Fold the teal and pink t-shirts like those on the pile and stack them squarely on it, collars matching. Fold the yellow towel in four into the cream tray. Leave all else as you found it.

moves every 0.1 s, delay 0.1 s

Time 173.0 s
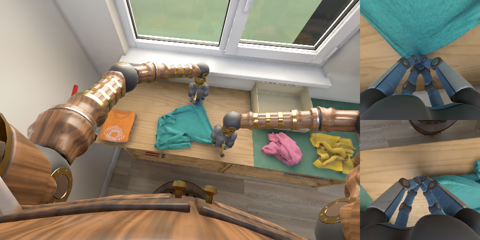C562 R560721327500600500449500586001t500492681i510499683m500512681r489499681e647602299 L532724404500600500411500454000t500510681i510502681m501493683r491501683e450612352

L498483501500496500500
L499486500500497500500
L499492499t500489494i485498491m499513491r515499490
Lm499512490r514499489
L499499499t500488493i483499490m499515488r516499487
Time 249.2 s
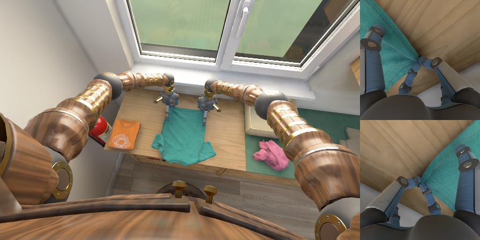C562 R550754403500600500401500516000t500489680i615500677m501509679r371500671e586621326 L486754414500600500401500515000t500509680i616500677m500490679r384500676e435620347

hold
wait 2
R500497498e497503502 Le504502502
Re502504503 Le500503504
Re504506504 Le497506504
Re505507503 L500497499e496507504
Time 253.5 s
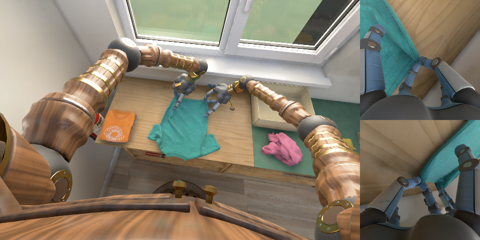C562 R549723403432572511428431511000t500490680i615500677m500509680r371500671e621630302 L501716412454588507413453514000t500509680i616500677m500490679r384500676e462596357

R499499499500500500500 L508510497502500510500
L507510498502500509500
L505508498502501507500
L502506497501501505500
L500502498501500503500
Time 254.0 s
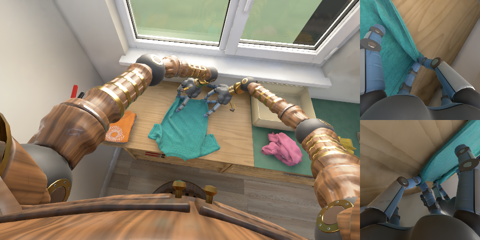C562 R549723403431571511429430511000t500490680i615500677m500509680r371500671e621630302 L505721411441580509420441513000t500509680i616500677m500490679r384500676e478604350

hold
hold
hold
hold
R498499499 L498499498
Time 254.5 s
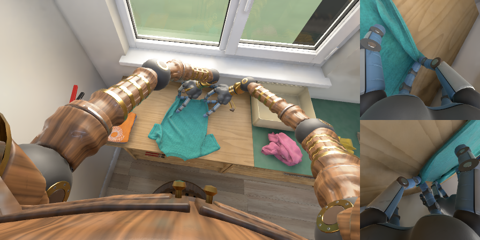C562 R549723403431572511429430511000t500490680i615500677m500509680r371500671e621630302 L505721411439579510422438512000t500509680i616500677m500490679r384500676e482606348

R497499500 L497499498
hold
hold
hold
L498498498t500474482i503500499m500534474r498500499
L497497498t500490491i515500492m500516487r487500494
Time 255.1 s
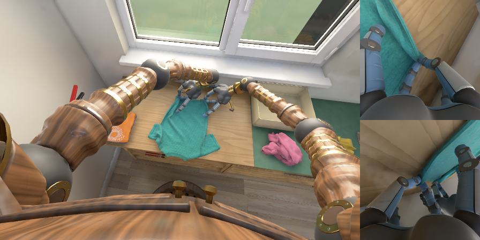C562 R548723404431572511429430511000t500490680i615500677m500509680r371500671e621630303 L505721411439579510422438512000t500509680i616500677m500490679r384500676e481605349

L497497499t500509497i524500486m500494497r478500487
L497498499t500516501i521500486m500485500r479500487
L497498499t500517501i514500489m501483502r484500489
Lt500509501i505500495m500489503r490500492
L498498498t500502499i508500493
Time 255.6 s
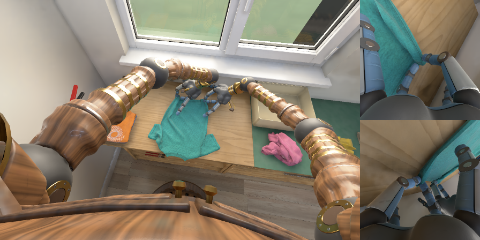C562 R548723404431572511429430511000t500490680i615500677m500509680r371500671e621630303 L504721411439579510422438512025t500523680i638500664m500479678r359500662e480605349

L497498498t500499500r497500497
Lt500499500m500501500
L497498499r496500497
hold
L499497498i503500497r498500498
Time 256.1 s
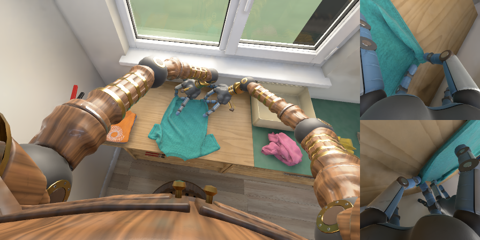C562 R548723404431572511429430511000t500490680i615500677m500509680r371500671e621630303 L503720411439579510422438512030t500525679i644500660m500475679r356500659e479604350

L504492496
L509487493
L509483486499500497500e495485508
L505480480499500495500i504500496
L498481474499500492500
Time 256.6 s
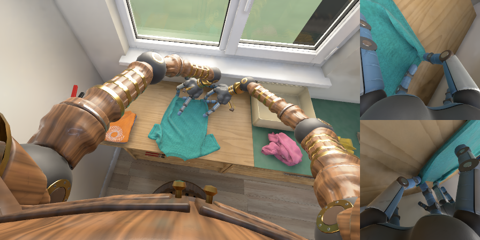C562 R548723404431571511429430511000t500490680i615500677m500509680r371500671e620630303 L507716408441580510421440513030t500525679i643500660m500476679r354500657e476600353

L493484469498500490500
L483486471497500489500e449481513
L474487473497499488500e442481510
L466489474496499487500
L460491475496499486500
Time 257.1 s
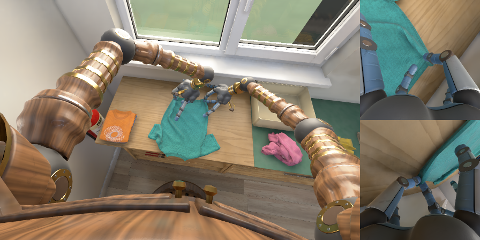C562 R548723404431571511429430511000t500490680i615500677m500509680r371500671e621630303 L500707392458591508411458514030t500525679i643500660m500476679r354500657e441584361

L458492476497499486500
L459495475497500486500e428494486
L463498473497500488500e439494484
L467500470497499491500
L469502469498499493500
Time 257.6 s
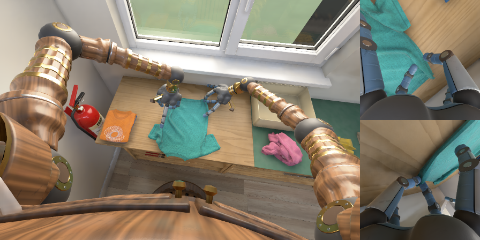C562 R549723404431572511429430511000t500490680i615500677m500509680r371500671e621630303 L480705378482598504403481516030t500525679i643500660m500476679r354500657e405580354

L470503468498500493500
L471505467498500493500
L473507467498500493500e461502476
Re497497506 L477508466498500493500e467503477
L481509467499500494500e471506477
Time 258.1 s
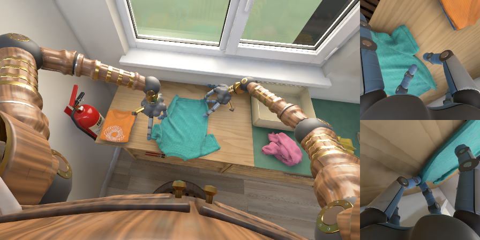C562 R549723404431572511429430511000t500490680i615500677m500509680r371500671e622629303 L465708361495600501401495516030t500525679i643500660m500476679r354500657e381581341

L486513469499500496500
L491517472
L495518478
L496515484
L498509489
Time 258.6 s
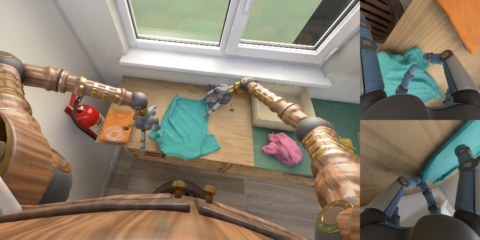C562 R549723404431572511429430511000t500490680i615500677m500509680r371500671e622629304 L460715347501600500401501516030t500525679i643500660m500476679r354500657e374587334

L499503495
L500500498
hold
hold
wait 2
L501500500
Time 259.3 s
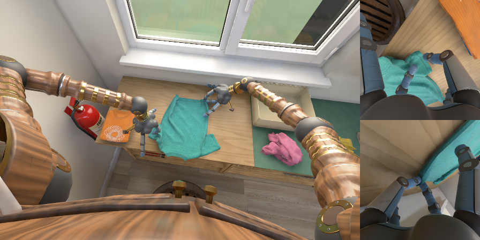C562 R549723404431572511429430511000t500490680i615500677m500509680r371500671e622629304 L459718344500600500401500516030t500525679i643500660m500476679r354500657e373589332

hold
hold
L501502499
L502505500
L503508500
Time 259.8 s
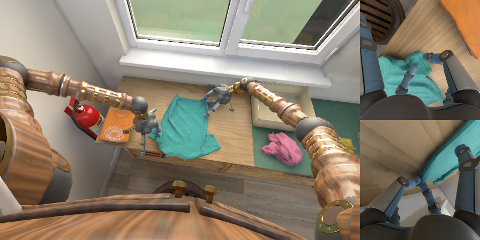C562 R549723404431572511429430511000t500490680i615500677m500509680r371500671e622629304 L459719345500600500401500516030t500525679i643500660m500476679r354500657e374589333

L503510500
L501512500
L500512500
L501509499
L501505499
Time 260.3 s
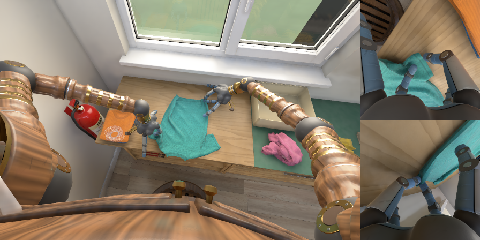C562 R549723404431572511429430511000t500490680i615500677m500509680r371500671e622629304 L460726345500600500401500516030t500525679i643500660m500476679r354500657e376595333

L500502499
Lm500499501
Lm500498501
hold
Lt500497500i503500497m500501501
L501501499t500495500m500504501
L502501499t500495500
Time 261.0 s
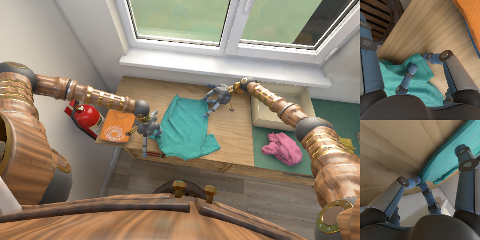C562 R549723404431572511429430511000t500490680i615500677m500509680r371500671e621629304 L460726346501600500401501516028t500524679i643500660m500477678r354500657e376595333

L502501499t500495500i503500497m500504501
L502501499t500495500m500504501
L502501498t500495500m500504501
L502501498t500495500m500504501
L502501499t500495500m500504501
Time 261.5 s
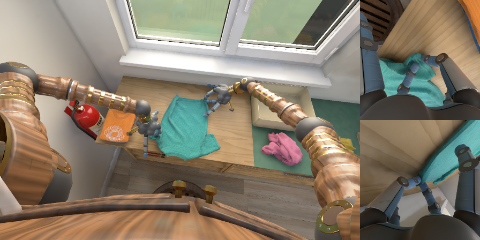C562 R549723404431572511429430511000t500490680i615500677m500509680r371500671e621629304 L462726345501600500401501516009t500515679i642500661m500486678r354500657e377596333

L502502499t500494500m500504501
L502502498t500494500m500504501
L502501498t500494500
L503502498t500493496m500506496r501500501
Lt500482489i501500499m500522486r506500505
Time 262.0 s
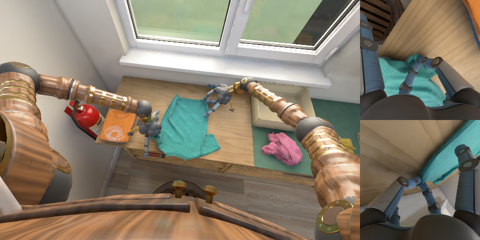C562 R549723404431572511429430511000t500490680i615500677m500509680r371500671e621629304 L463726346500600500401500516000t500510681i642500661m500491680r354500657e378596334

Lt500473481i497500502m500535474r507500506
Lt500470479i494500505m500539470r508500506
Li494500505r508500506
Li496500503r508500506
Li496500503r508500505
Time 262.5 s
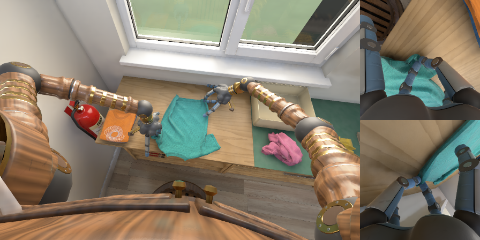C562 R549723404431572511429430511000t500490680i615500677m500509680r371500671e621629304 L463726345500600500401500516000t500510680i634500667m500492679r363500665e378596334

Lr508500505
Li497500502r508500505
Lr508500505
Lr509500505
L501499498
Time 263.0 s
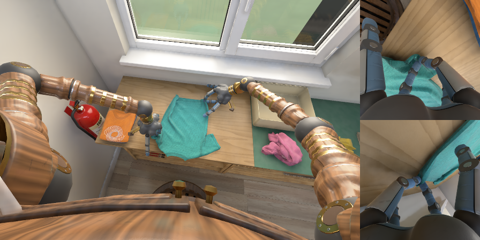C562 R549723404431572511429430511000t500490680i615500677m500509680r371500671e622629304 L463726345500600500401500516000t500510680i629500671m500492679r376500673e378596334

L500495498
L498491499r503500501e499491503
L496488499
L495489500r502500501
L494492500
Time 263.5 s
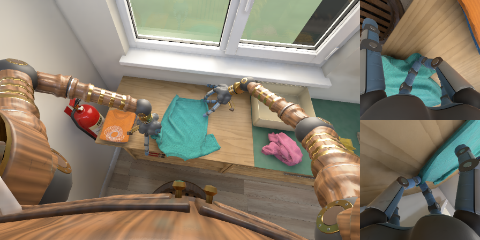C562 R549723404431572511429430511000t500490680i615500677m500509680r371500671e622629304 L462723345500600500401500516000t500510680i629500671m500492679r383500677e377593334

L491494501
L487495501
L485496501
L485497501
L487498501
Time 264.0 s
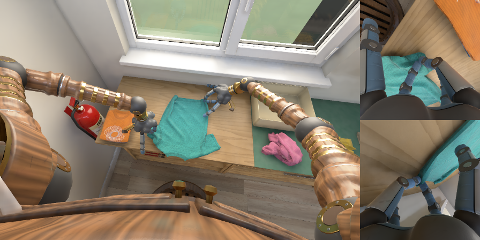C562 R549723404431572511429430511000t500490680i615500677m500509680r371500671e622629304 L456719346500600500401500516000t500510680i629500671m500492679r384500677e373588332

L491499501
L495499500
hold
hold
hold
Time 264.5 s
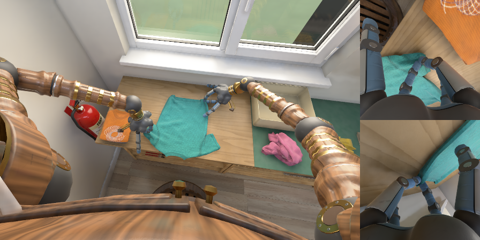C562 R549723404431572511429430511000t500490680i615500677m500509680r371500671e622629304 L452719347500600500401500516000t500510680i629500671m500492679r384500677e370586330

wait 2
Rt500527481i502500499m500464472r499500499
R500498499t500512490i513500493m500482485r495500496
Rt500491498i525500485m500505496r490500493
R499498499t500484501i522500486m500516500r482500486
Rt500484501i516500488m499518502r483500486
R499498498t500492500i509500492m499513503r490500491
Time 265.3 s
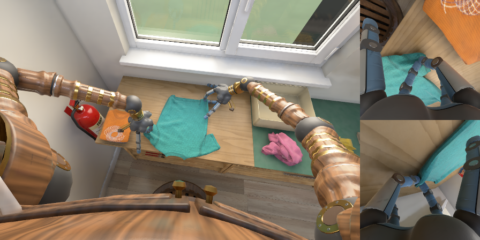C562 R549722404431572511429430511019t500478679i639500663m500517677r360500663e622629304 L452719347500600500401500516000t500510680i629500671m500492679r384500677e370586330

Rt500499499m500505501
R500498499t500501500m500501500r495500496
R500498499r495500496
R499498499
hold
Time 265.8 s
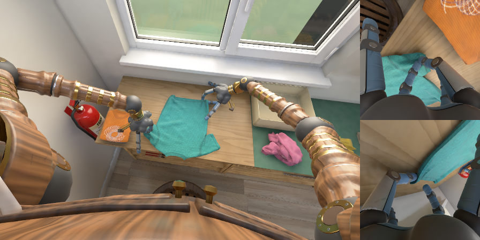C562 R548722404431572511429430511031t500475679i646500657m500525679r354500658e622629304 L452719347500600500401500516000t500510680i629500671m500492679r384500677e370586330

R500497499
R502490498500500497500
R502483496499500494500
R498480494498500491500
R491483492498500488500
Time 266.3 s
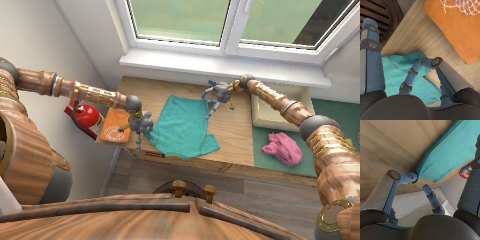C562 R548717403436576510425435512031t500475679i646500657m500525679r355500659e627623305 L452719347500600500401500516000t500510680i629500671m500492679r384500677e370586330

R477486492498499485500e499466527
R466488493497499483500
R462492497497500484500
R462496501498500486500
R462498504498500488500e457483534
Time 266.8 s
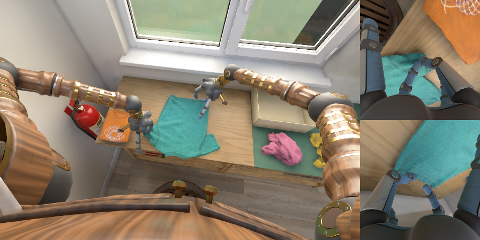C562 R536712401457590507411457514031t500475679i646500657m500525679r355500659e623609318 L452719347500600500401500516000t500510680i629500671m500492679r384500677e370586330

R461498505498500489500e452486531
R460498505499500490500e449488528
R459498505499500490500e443491526
R459498505499500489500e439493522
R460499505499500489500e436495517
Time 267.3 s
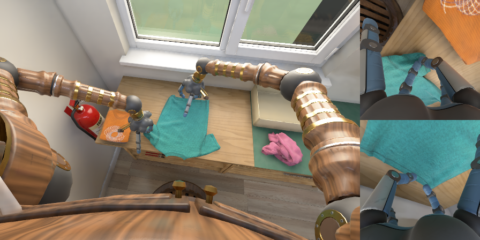C562 R512712404480598503403479516031t500475679i646500657m500525679r355500659e591600336 L452719347500600500401500516000t500510680i629500671m500492679r384500677e370586330

R462501506499500490500e434498511 L501499499
R464504507499500492500e432503506
R468508509499500493500e432507498
R473511511500500495500e431512493
R479510510501500496500
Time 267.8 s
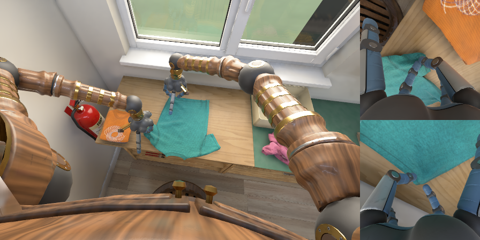C562 R493715409496600500401496516031t500475679i646500657m500525679r355500659e556601338 L453719347500600500401500516000t500510680i629500671m500492679r384500677e371586330

R486507507501500497500
R494504502501499498500
hold
R502498498501500500500
hold
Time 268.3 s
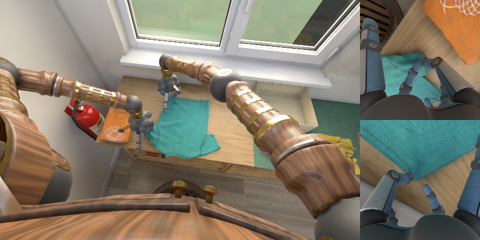C562 R488719412500600500401500515031t500475679i646500657m500525679r355500659e544604335 L453719347500600500401500516000t500510680i629500671m500492679r384500677e371587330

hold
hold
R501498497
R503498496
hold
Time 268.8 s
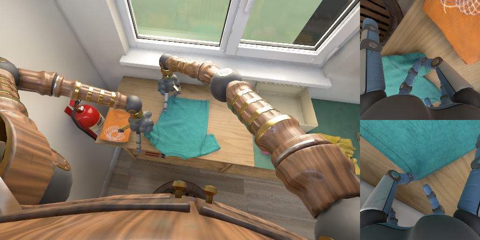C562 R488719412500600500401500515031t500475679i646500657m500525679r355500659e545604335 L453719347500600500401500516000t500510680i629500671m500492679r384500677e371586330

hold
hold
R501498498
hold
R501501498
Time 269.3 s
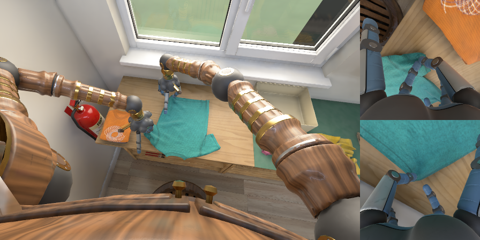C562 R488718412500600500401500515031t500475679i646500657m500525679r355500659e545604335 L453719347500600500401500516000t500510680i629500671m500492679r384500677e371586330

R500504499
R498506500
R497507500
R496507498
R498504495e454510478
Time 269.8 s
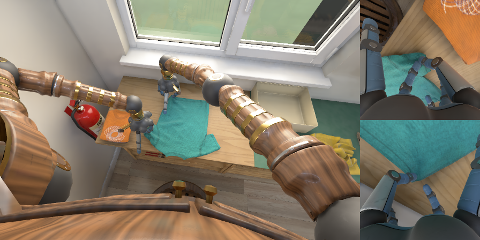C562 R487722413499600499401500515031t500475679i646500657m500525679r355500659e535607331 L453719347500600500401500516000t500510680i629500671m500492679r384500677e371586330

R501501493e473506486
Re492503495
hold
hold
hold
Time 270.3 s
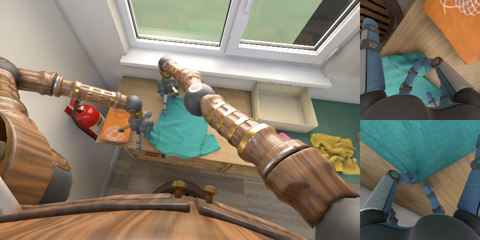C562 R486724413500600500401500515031t500475679i646500657m500525679r355500659e522609324 L453719347500600500401500516000t500510680i629500671m500492679r384500677e371586330

hold
hold
hold
R503497496t500505500m500496500r499500499e519498510
R505498495e533496517
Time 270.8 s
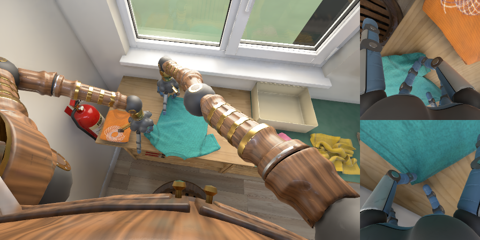C562 R486724413500600500401500515030t500475679i646500657m500525679r355500659e525609326 L453719347500600500401500516000t500510680i629500671m500492679r384500677e371586330

R506497495t500505500m500496500
R506497494t500505500m500495500
R504497494t500505500
R504497495t500505500m500495500
R503497495t500505500m500495500
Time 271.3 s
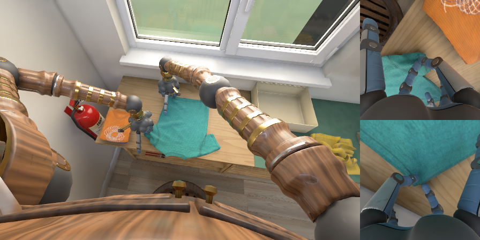C562 R487724413500600500401500516015t500484679i646500657m500519679r356500659e536607331 L453719347500600500401500516000t500510680i629500671m500492679r384500677e371586330

R504497496t500505500m500495500
R505498496t500505500m500495500
R505498496t500505500m500494500
Rt500506500m500494500
Rt500506500m500494499
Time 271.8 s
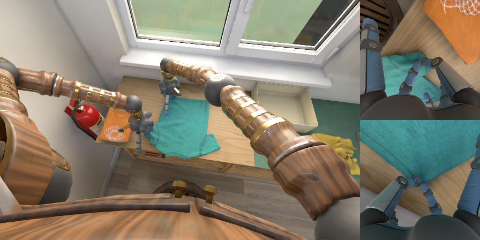C562 R489724412500600500401500515000t500492679i646500657m500511680r356500659e539607332 L453719347500600500401500516000t500510680i629500671m500492679r384500677e371586330

Rt500507500m500492501
Rt500506499m500490499
Rt500509496i499500501m500486494
Rt500519489i497500503m500472482r501500501
Rt500529482i494500505m500460470r505500504
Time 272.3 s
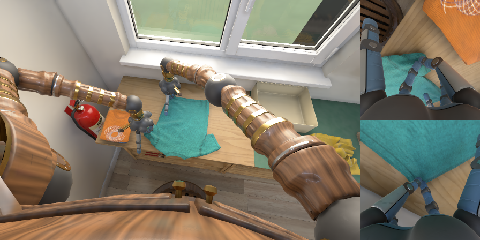C562 R489724412500600500401500515000t500495681i646500657m500509683r356500659e539607332 L453719347500600500401500516000t500510680i629500671m500492679r384500677e371586330

Rt500531480i492500506m500456466r509500507
Ri492500506r508500507
R502497497i492500506r508500506
Ri493500505r507500505
R501495497t500518488i499500501m500468477r501500500
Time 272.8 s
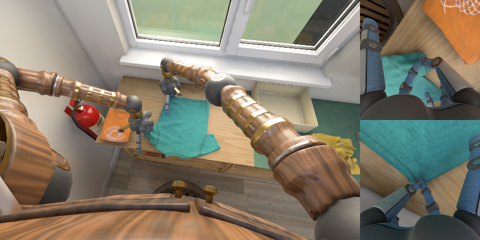C562 R489724412500600500401500515000t500498680i635500665m500510683r365500667e540607332 L453719347500600500401500516000t500510680i629500671m500492679r384500677e371586330

R499494498t500497496i508500494m500495492r491500493
R499493498t500480499i511500492m500514498r487500491
R499494496500501500500t500480499i510500493m500519500
R501496497t500484501i506500495m500514500r494500496
Rr492500493
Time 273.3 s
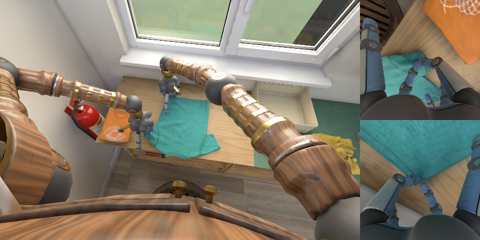C562 R488722413500600500401500516024t500479679i644500659m500523680r361500664e539606333 L453719347500600500401500516000t500510680i629500671m500492679r384500677e371586330

hold
hold
Rr495500496
hold
R502497496r497500497
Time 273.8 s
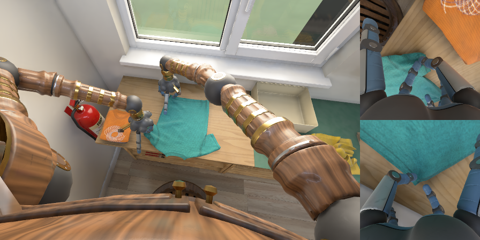C562 R488722413500600500401500516030t500476679i645500658m500525679r355500658e539606333 L453719347500600500401500516000t500510680i629500671m500492679r384500677e371586330

R503497496
hold
hold
hold
hold
Re500503500 Le501500502
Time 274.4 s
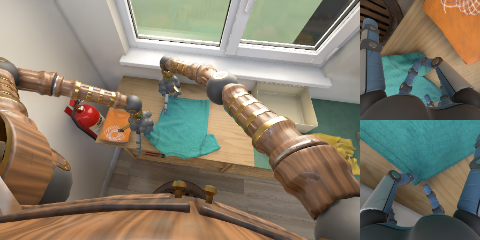C562 R488721412500600500401500516030t500476679i645500658m500525679r354500657e540605333 L453719347500600500401500516000t500510680i629500671m500492679r384500677e371586330

R502497497e506504504 L501498499e500501503
R502497497e507506505 Le499503502
Re507507504 Le498503501
Re506508504 Le498504501
Re505509504 Le498505501
